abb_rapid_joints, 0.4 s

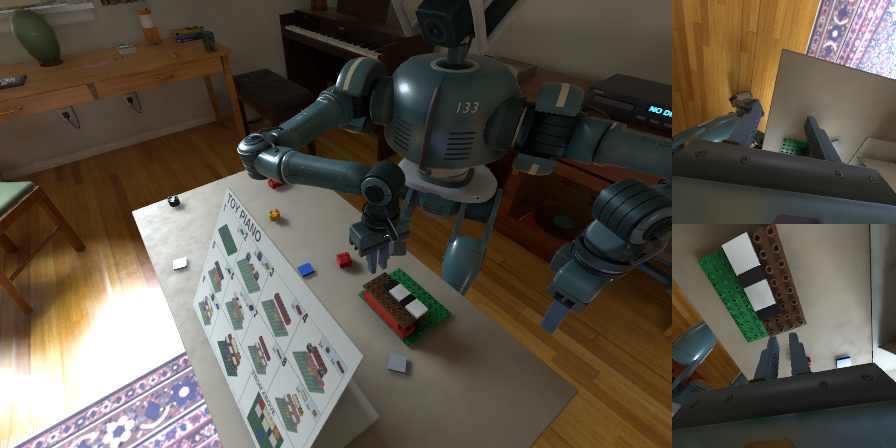R joints 82 17 -82 107 -96 98 31, 373 -5 93, 0 0 -100, 85 -53 0, 16. L joints 105 72 -95 118 99 -97 -67, 380 317 161, 0 0 -100, 91 -40 0, 60. Torso joints 248. Base. Camera 817 177 633, -63 -40 -66, -51 86 -4
T_ROB_R: MoveAbsJ [81.8,17.2,-81.8,107.1,-95.6,97.8,31.2], vmax, fine, tool0;
T_ROB_R: g_MoveTo 15.6;
T_ROB_L: MoveAbsJ [105.3,72.1,-94.6,118.2,98.7,-96.7,-67.5], vmax, fine, tool0;
T_ROB_L: g_MoveTo 60.0;
Set_torso [248.2];
Set_base [0.0,0.0,0.0];

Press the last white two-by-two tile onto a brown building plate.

T_ROB_R: MoveAbsJ [79.2,39.4,-79.1,121.0,-94.7,97.6,43.1], vmax, fine, tool0;
T_ROB_R: g_MoveTo 46.0;
Set_base [-0.1,0.0,0.0];
